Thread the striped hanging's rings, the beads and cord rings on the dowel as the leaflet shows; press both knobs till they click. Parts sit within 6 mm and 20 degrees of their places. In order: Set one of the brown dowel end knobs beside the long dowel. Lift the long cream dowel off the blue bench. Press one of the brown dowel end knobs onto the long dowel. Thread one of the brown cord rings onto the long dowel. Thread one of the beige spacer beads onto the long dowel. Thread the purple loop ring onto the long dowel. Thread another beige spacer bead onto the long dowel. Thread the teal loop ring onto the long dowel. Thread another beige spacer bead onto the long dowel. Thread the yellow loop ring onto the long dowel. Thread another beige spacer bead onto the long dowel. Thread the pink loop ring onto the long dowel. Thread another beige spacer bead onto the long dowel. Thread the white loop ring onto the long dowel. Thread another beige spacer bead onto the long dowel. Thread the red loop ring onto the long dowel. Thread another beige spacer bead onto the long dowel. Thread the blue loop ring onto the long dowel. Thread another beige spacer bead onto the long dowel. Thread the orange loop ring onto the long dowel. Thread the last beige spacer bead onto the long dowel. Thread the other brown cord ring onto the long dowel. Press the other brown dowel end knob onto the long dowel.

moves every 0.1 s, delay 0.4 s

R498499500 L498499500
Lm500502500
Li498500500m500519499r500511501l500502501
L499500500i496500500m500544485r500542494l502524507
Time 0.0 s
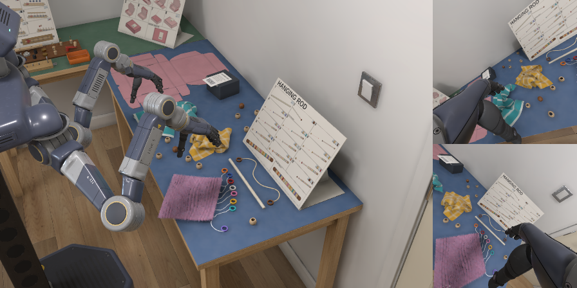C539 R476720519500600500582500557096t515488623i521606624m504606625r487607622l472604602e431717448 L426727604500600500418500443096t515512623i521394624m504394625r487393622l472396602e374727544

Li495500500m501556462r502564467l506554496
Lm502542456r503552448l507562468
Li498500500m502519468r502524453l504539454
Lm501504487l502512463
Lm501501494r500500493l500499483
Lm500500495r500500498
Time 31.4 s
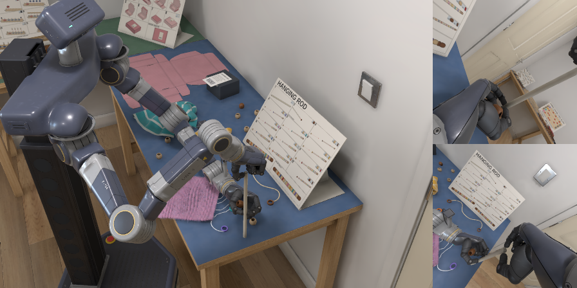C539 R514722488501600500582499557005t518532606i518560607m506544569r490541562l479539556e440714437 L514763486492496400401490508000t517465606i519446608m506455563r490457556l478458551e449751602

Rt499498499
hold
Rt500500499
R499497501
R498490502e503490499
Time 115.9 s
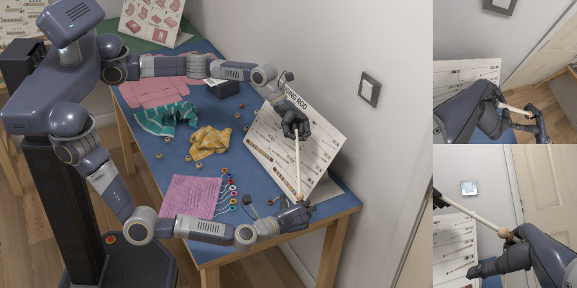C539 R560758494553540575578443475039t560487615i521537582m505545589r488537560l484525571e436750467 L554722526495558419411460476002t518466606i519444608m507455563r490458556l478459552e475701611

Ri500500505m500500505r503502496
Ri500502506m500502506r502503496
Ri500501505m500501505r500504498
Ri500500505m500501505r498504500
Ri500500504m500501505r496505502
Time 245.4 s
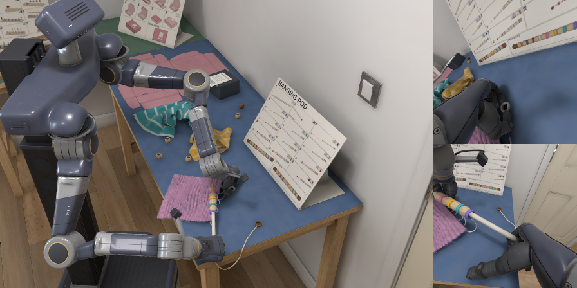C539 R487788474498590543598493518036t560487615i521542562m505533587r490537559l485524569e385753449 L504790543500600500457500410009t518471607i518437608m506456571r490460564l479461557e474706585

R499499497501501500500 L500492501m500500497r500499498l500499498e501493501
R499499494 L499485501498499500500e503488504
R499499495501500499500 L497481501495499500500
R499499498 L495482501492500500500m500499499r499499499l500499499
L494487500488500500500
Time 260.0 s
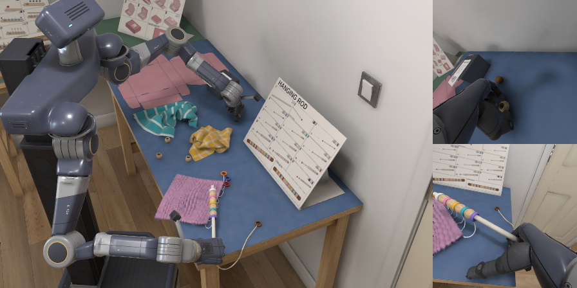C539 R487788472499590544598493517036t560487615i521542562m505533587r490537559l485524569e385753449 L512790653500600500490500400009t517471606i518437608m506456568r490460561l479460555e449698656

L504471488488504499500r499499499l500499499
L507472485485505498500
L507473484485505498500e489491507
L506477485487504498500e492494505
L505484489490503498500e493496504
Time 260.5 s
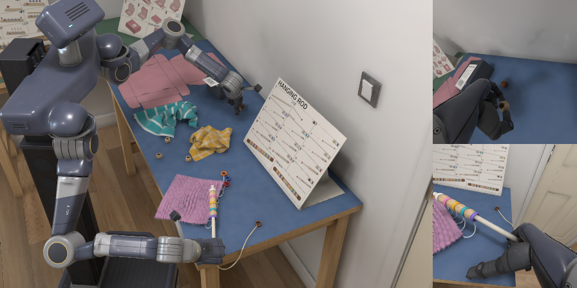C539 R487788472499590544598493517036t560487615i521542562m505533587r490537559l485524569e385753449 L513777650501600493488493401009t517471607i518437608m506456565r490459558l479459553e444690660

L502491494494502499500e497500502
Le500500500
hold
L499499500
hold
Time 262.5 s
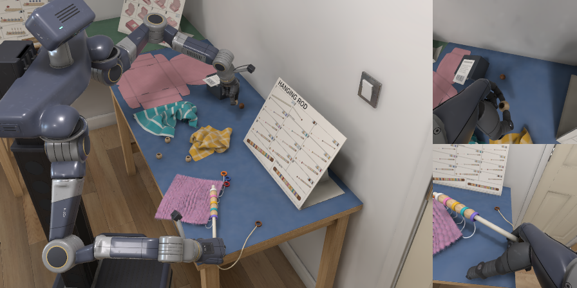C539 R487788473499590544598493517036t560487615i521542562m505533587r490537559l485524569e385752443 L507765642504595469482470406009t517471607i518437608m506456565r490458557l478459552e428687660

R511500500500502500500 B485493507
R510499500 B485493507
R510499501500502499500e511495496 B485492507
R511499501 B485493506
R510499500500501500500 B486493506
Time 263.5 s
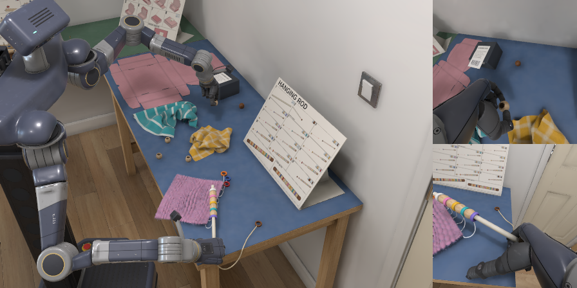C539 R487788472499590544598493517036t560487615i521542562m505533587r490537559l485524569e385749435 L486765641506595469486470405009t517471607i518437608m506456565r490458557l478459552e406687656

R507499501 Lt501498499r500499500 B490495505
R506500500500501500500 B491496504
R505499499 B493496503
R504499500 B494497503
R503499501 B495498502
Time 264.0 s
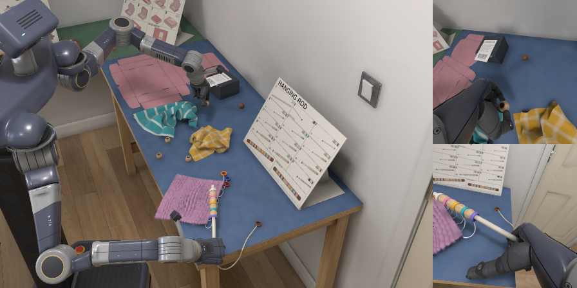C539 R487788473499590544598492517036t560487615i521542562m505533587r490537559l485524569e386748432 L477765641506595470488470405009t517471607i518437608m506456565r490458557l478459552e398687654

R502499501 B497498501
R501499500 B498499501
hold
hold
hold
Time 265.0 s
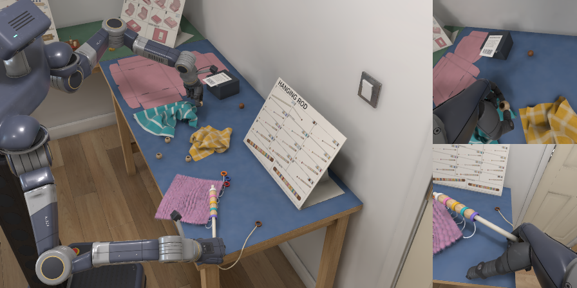C539 R487788473499590544598493518036t560487615i521542562m505533587r490537559l485524569e386748431 L472765640507595470490470405009t518471607i518437608m506456565r490458557l478459552e393687653

hold
hold
hold
hold
hold
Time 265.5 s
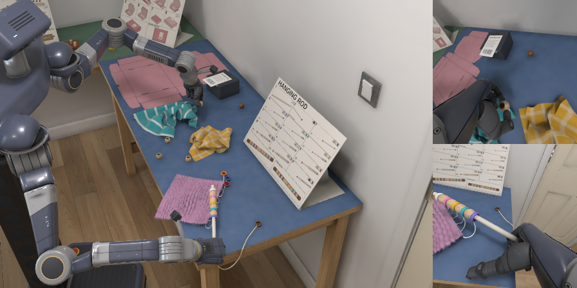C539 R487788473499590544598493518036t560487615i521542562m505533587r490537559l485524569e386748431 L472765640507595470490470405009t518471607i518437608m506456565r490458557l478459552e393687653

hold
hold
hold
hold
hold
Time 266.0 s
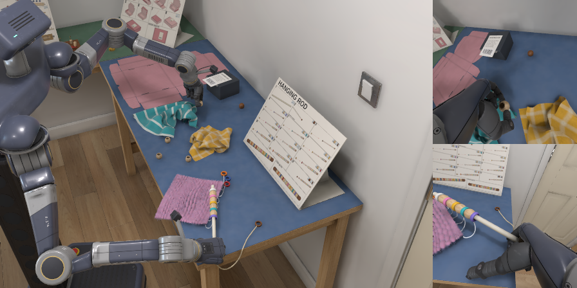C539 R487788473499590544598493518036t560487615i521542562m505533587r490537559l485524569e386748431 L472765640507595470490470405009t518471607i518437608m506456565r490458557l478459552e393687653

hold
hold
hold
hold
hold
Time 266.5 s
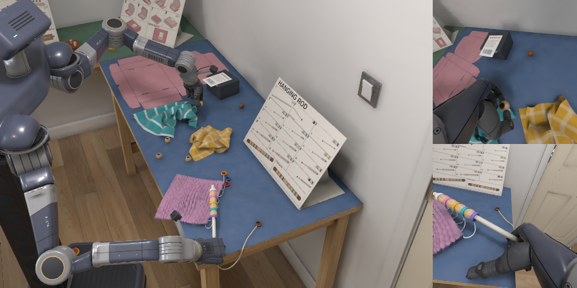C539 R487788473499590544598493518036t560487615i521542562m505533587r490537559l485524569e386748431 L472765640507595470490470405009t518471607i518437608m506456565r490458557l478459552e393687653

hold
hold
hold
hold
hold
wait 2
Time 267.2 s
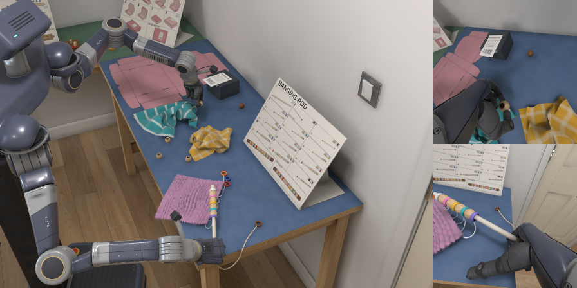C539 R487788473499590544598493518036t560487615i521542562m505533587r490537559l485524569e386748431 L472765640507595470490470405009t518471607i518437608m506456565r490458557l478459552e393687653

hold
hold
hold
hold
hold
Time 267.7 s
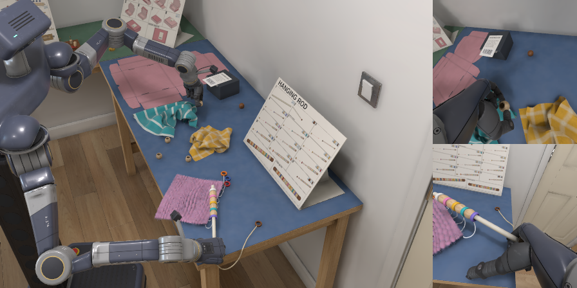C539 R487788473499590544598493518036t560487615i521542562m505533587r490537559l485524569e386748431 L472765640507595470490470405009t518471607i518437608m506456565r490458557l478459552e393687653

hold
hold
hold
hold
hold
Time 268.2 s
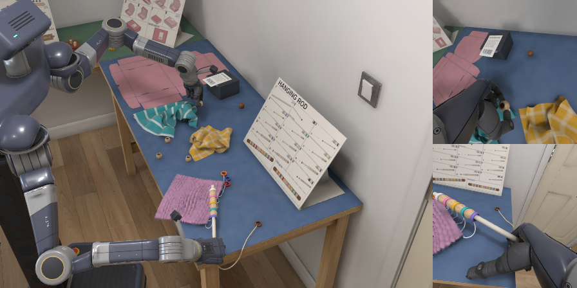C539 R487788473499590544598493518036t560487615i521542562m505533587r490537559l485524569e386748431 L472765640507595470490470405009t518471607i518437608m506456565r490458557l478459552e393687653

hold
hold
hold
hold
hold
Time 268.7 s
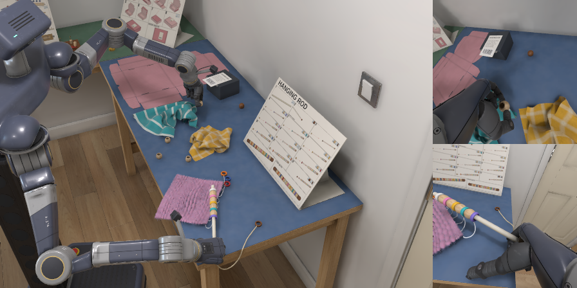C539 R487788473499590544598493518036t560487615i521542562m505533587r490537559l485524569e386748431 L472765640507595470490470405009t518471607i518437608m506456565r490458557l478459552e393687653

hold
hold
hold
hold
R495501505500507500500 L503501481494503499500
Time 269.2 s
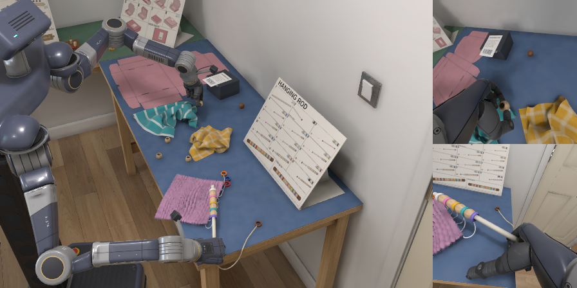C539 R487788473499590544598493518036t560487615i521542562m505533587r490537559l485524569e386748431 L472765640507595470490470405009t518471607i518437608m506456565r490458557l478459552e393687653

R491503510500514500500 L508503462487505498500
R490503510500515500500 L509504454484506498500e509515496
R492501508500512500500 L509504454484507498500e510515496
R495500505500508500500 L510504454485507498500e510516495
R497500503e498503502 L510504454485506498500e510519494
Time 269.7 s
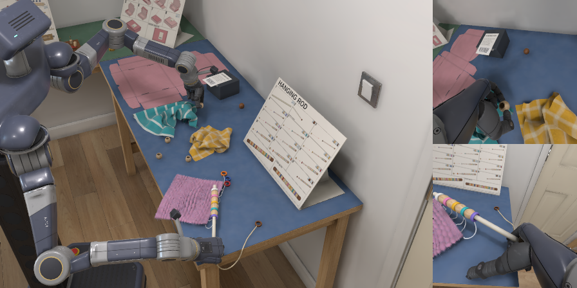C539 R486789475503590544599493508036t560487615i521542562m505533587r490537559l485524569e382750433 L474765632507592461485462409009t518471607i518437608m506456565r490458557l478459552e394690652

R498500501500501500500 L510504454484506498500e510521493
L510504455484506498500e511523491
L509505455484506498500e511523490
L509505454484506498500e512522488
L509505454485507498500
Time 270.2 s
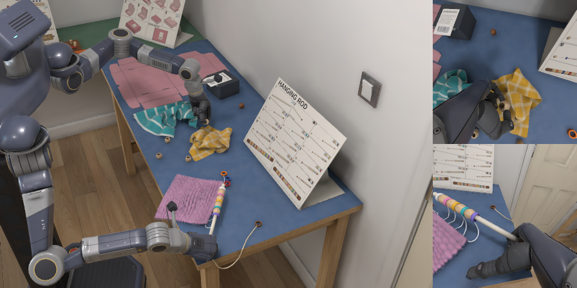C539 R484790477509590543600493495036t560487615i521542562m505533587r490537559l485524569e377754436 L481767606504576435473438426009t518471607i518437608m506456565r490458557l478459552e399699650

L510505454485507497500
L510504454484506497500
L510504455484506498500e514523479
L510505454485506498500e515521476
L510505453485506498500t499498499e515522473
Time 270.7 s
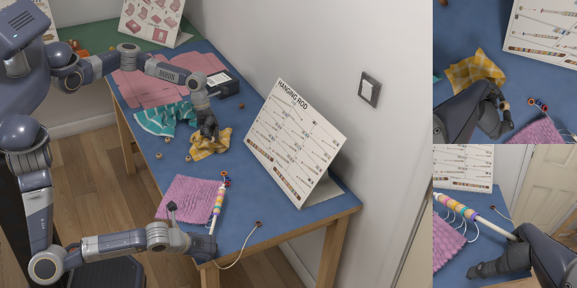C539 R484790477509590543600493495036t560487615i521542562m505533587r490537559l485524569e377754436 L487770580497554416463421451009t518471607i518437608m506456565r490458557l478459552e406712643

L510505453485506498500e515523469
L510505454485506498500e514521466
L509505457485505498500e514518464
L508504461487504498500e513514465
L505503471490503498500e510510472
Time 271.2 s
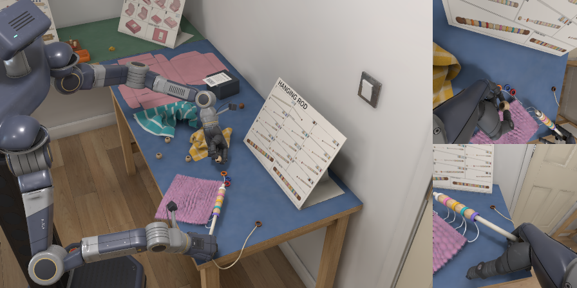C539 R484790477509590543600493495036t560487615i521542562m505533587r490537559l485524569e377754436 L493772554487528405455413480009t518471607i518437608m506456565r490458557l478459552e414724629

L503502481493502499500
L501500491
Lt500496498i501506498
hold
hold
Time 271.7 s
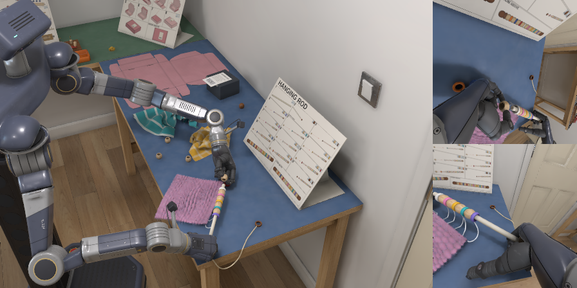C539 R484790477509590543600493495036t560487615i521542562m505533587r490537559l485524569e377754436 L497773536480508402452412503009t518471607i518437608m506456565r490458557l478459552e420731613

hold
R503497499 L503498500498504500500
R506495498 L506496500496508501500
R507494498 L506495499495509502500
R506495500 L504494499496507501500
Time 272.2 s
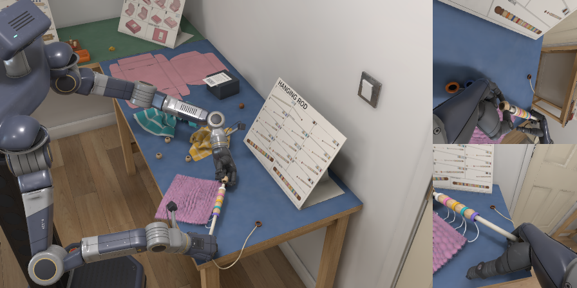C539 R484790477509590543600493495036t560487615i521542562m505533587r490537559l485524569e377754436 L497773535480507402452412503009t518471607i518437608m506456565r490458557l478459552e420731613

R503495500 L501495499497505501500
R501496500 L499496500498503500500
L498497500499502500500
hold
hold
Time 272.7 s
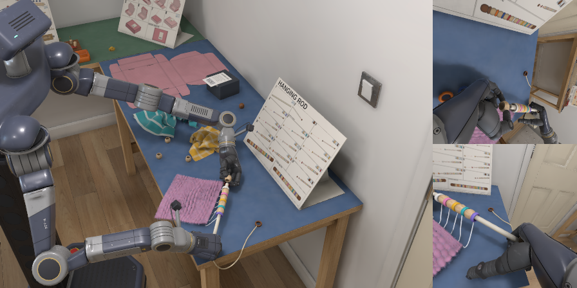C539 R487788476509590543600493495036t560487615i521542562m505533587r490537559l485524569e381752435 L500771535468500405455412516009t518471607i518437608m506456565r490458557l478459552e429725597

hold
hold
hold
hold
L497499501
hold
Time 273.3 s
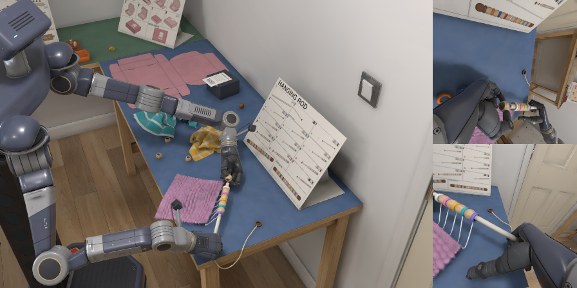C539 R487787476509590543600493495036t560487615i521542562m505533587r490537559l485524569e381752435 L500771535466499406456412517009t518471607i518437608m506456565r490458557l478459552e430723593

hold
hold
hold
hold
hold
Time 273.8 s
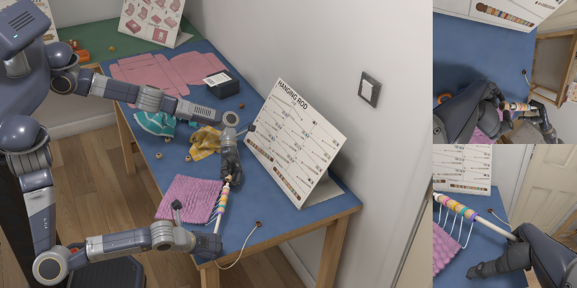C539 R487787476509590543600493495036t560487615i521542562m505533587r490537559l485524569e381752435 L500771535466499406456412517009t518471607i518437608m506456565r490458557l478459552e430724594

hold
hold
hold
hold
hold
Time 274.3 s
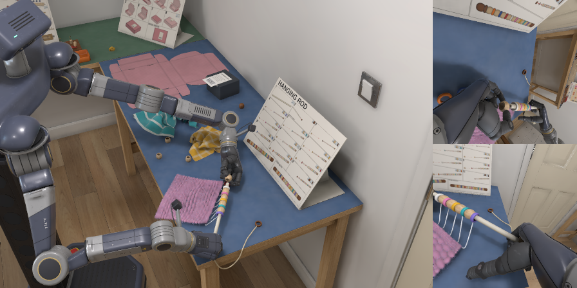C539 R487787476509590543600493495036t560487615i521542562m505533587r490537559l485524569e381752435 L500771535466499406456412517009t518471607i518437608m506456565r490458557l478459552e430724594

hold
hold
hold
hold
hold
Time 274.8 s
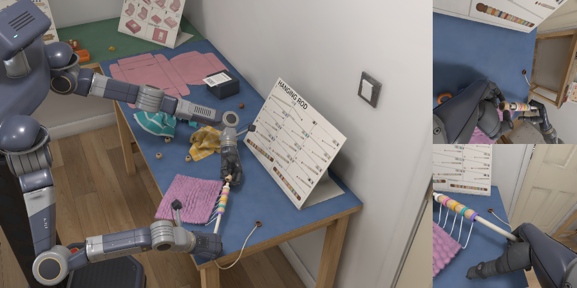C539 R487787476509590543600493495036t560487615i521542562m505533587r490537559l485524569e381752435 L500771535466499406456412517009t518471607i518437608m506456565r490458557l478459552e430724594

hold
hold
hold
L498498499499499500500
L498498496498497500500
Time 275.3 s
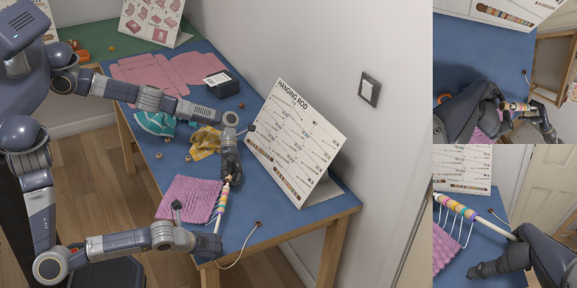C539 R487787476509590543600493495036t560487615i521542562m505533587r490537559l485524569e381752435 L500771535466499406456412517009t518471607i518437608m506456565r490458557l478459552e430724594

L497499494
L496499492
L496499490
L496500490
L496500490
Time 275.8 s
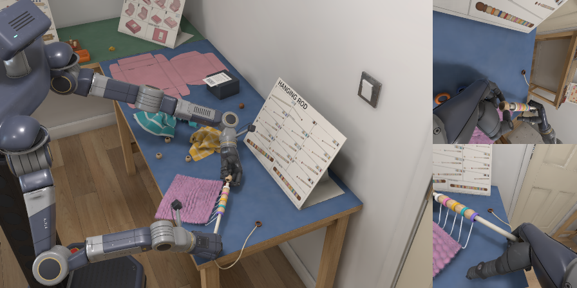C539 R487787476509590543600493495036t560487615i521542562m505533587r490537559l485524569e381752435 L500771533468497405455412518009t518471607i518437608m506456565r490458557l478459552e428726597

L496499491
L496499491
L496500490
L495500490
L495499491
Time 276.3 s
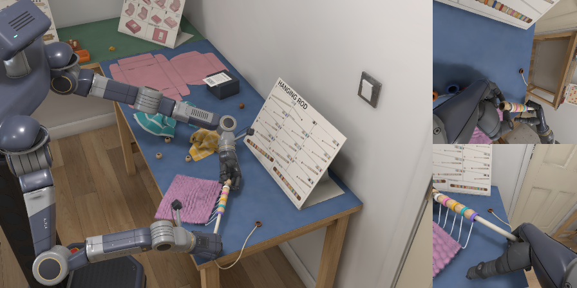C539 R487787476509590543600493495036t560487615i521542562m505533587r490537559l485524569e381752435 L499771528468497405455412518009t518471607i518437608m506456565r490458557l478459552e428727596

L497499495
L498499498t500497498
hold
Lt500496498
hold
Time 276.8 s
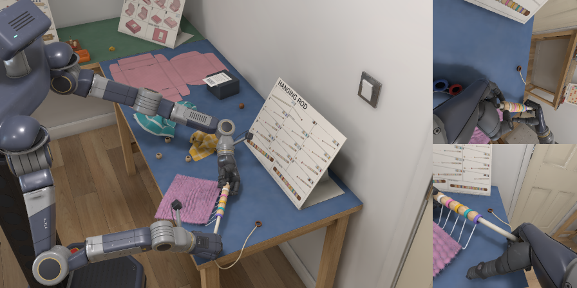C539 R487787476509590543600493495036t560487615i521542562m505533587r490537559l485524569e381752435 L498771523469497405455412517009t518471607i518437608m506456564r490458557l478459552e427728595

hold
Lt500498499i500504499
Lt500499500i500501500
Lt500501500i500499500
Lt500503500i500497500
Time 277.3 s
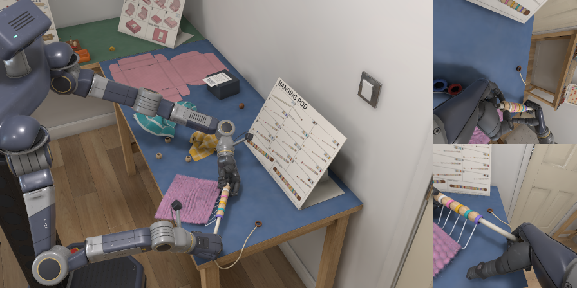C539 R487787476509590543600493494036t560487615i521542562m505533587r490537559l485524569e381752435 L498771523469497405455412517009t518471607i518437608m506456564r490458557l478459552e427728595

Lt500504500i500496499
Lt499506501i499493500m500500502r500501501l500501501
Lt499504500i499494500m500500503r500500503l500501504
Lt499502499m500501509r500500504
Lm500500508r500501503
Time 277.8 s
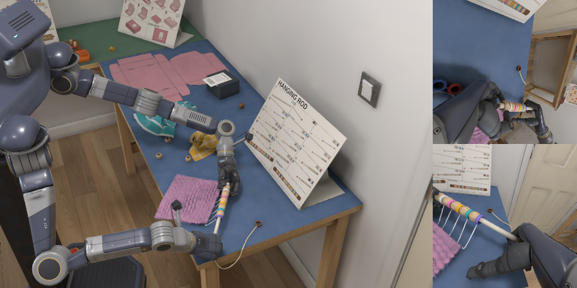C539 R487787476509590543600493495036t560487615i521542562m505533587r490537559l485524569e381752435 L498771523469497405455412517012t518473607i518435608m506456564r490458557l478459552e427728595

Lm500499507r500500502l500500502
L498499502m500499503r500500502
L499498506m500500501r500500502l501500502
L501498511r500500502
L502497518500501499500r500500502
